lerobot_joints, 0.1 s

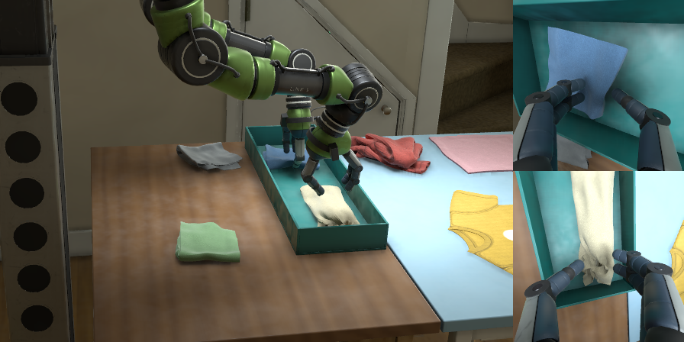R joints -11 10 71 16 -105 5, 492 -81 109, 23 24 -94, 97 0 24, 41, tips 0 -30 145, 12 28 147, -12 28 146. L joints 3 7 63 21 -70 80, 487 251 42, 3 35 -94, 2 -94 -35, 38, tips 0 28 146, 12 -27 146, -12 -27 146. Torso joints 811. Base. Camera 34 -1543 788, 18 90 -39, 98 -18 4
{"right_j1.pos": -11.3, "right_j2.pos": 10.1, "right_j3.pos": 70.6, "right_j4.pos": 16.1, "right_j5.pos": -104.6, "right_j6.pos": 5.3, "right_grip.pos": 32, "right_thumb_x.pos": 0.0, "right_thumb_y.pos": -29.6, "right_thumb_z.pos": 145.3, "right_index_x.pos": 11.5, "right_index_y.pos": 28.2, "right_index_z.pos": 146.6, "right_middle_x.pos": -11.5, "right_middle_y.pos": 28.4, "right_middle_z.pos": 146.3, "left_j1.pos": 2.7, "left_j2.pos": 7.4, "left_j3.pos": 63.2, "left_j4.pos": 21.0, "left_j5.pos": -70.4, "left_j6.pos": 80.1, "left_grip.pos": 30, "left_thumb_x.pos": 0.0, "left_thumb_y.pos": 28.2, "left_thumb_z.pos": 145.7, "left_index_x.pos": 11.5, "left_index_y.pos": -26.8, "left_index_z.pos": 146.3, "left_middle_x.pos": -11.5, "left_middle_y.pos": -27.4, "left_middle_z.pos": 146.4, "t1.pos": 810.7, "forward.pos": 0.0, "left.pos": 0.0, "turn_left.pos": 0.0}

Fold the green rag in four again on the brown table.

{"right_j1.pos": -11.3, "right_j2.pos": 10.1, "right_j3.pos": 70.7, "right_j4.pos": 16.1, "right_j5.pos": -104.6, "right_j6.pos": 5.3, "right_grip.pos": 32, "right_thumb_x.pos": 0.0, "right_thumb_y.pos": -30.1, "right_thumb_z.pos": 145.8, "right_index_x.pos": 11.5, "right_index_y.pos": 28.1, "right_index_z.pos": 146.7, "right_middle_x.pos": -11.5, "right_middle_y.pos": 29.0, "right_middle_z.pos": 146.3, "left_j1.pos": 3.8, "left_j2.pos": 5.5, "left_j3.pos": 68.5, "left_j4.pos": 24.0, "left_j5.pos": -73.7, "left_j6.pos": 78.9, "left_grip.pos": 31, "left_thumb_x.pos": 0.0, "left_thumb_y.pos": 28.3, "left_thumb_z.pos": 145.7, "left_index_x.pos": 11.5, "left_index_y.pos": -27.7, "left_index_z.pos": 146.2, "left_middle_x.pos": -11.5, "left_middle_y.pos": -27.5, "left_middle_z.pos": 146.4, "t1.pos": 810.8, "forward.pos": 0.2, "left.pos": 0.0, "turn_left.pos": 0.0}
